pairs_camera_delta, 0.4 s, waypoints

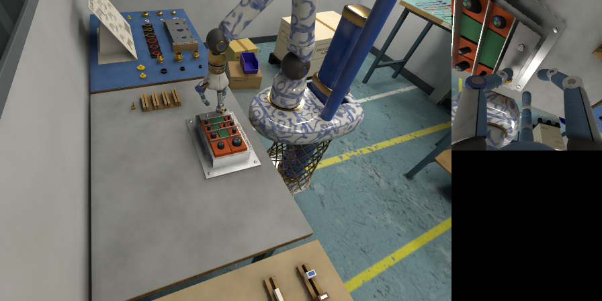R -42 -185 955, -7 64 77, -33 -74 59, 47, tips 0 -35 148, 26 14 147, -26 15 146. Base. Camera 705, 7 -64 -77

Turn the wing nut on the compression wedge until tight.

position x=+29 y=-10 z=+11 rotation rx=-0.1 ry=-0.5 rz=-0.3 grip=-3 thumb thumb_x=+0 thumb_y=+6 thumb_z=-1 index index_x=-1 index_y=+0 index_z=+0 middle middle_x=+0 middle_y=+0 middle_z=+0 | base forward=+0 left=+0 turn_left=+0.0
